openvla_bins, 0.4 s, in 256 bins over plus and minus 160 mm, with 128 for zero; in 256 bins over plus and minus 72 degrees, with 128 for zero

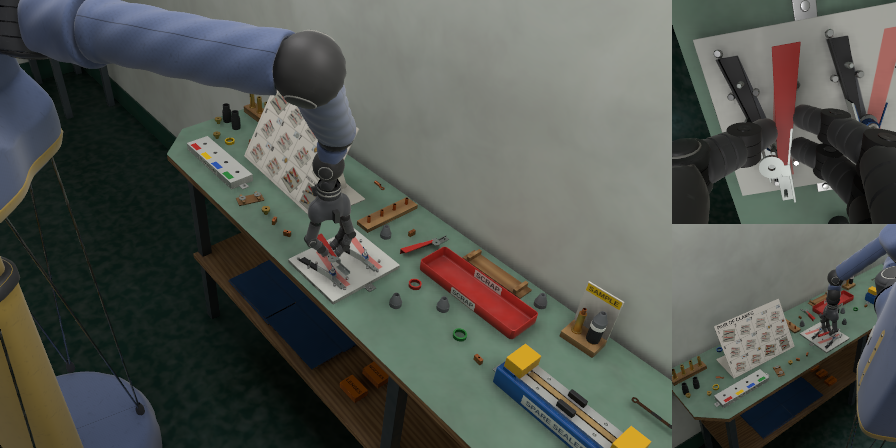R -16 63 1656, 1 77 64, 91 -27 32, 10, tips 0 -16 176, 15 16 178, -15 16 178. Base. Camera 1163, 2 -78 -63

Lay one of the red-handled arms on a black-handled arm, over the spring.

130 133 131 129 129 127 0 128 128 128 128 128 128 128 128 128 128 128 128
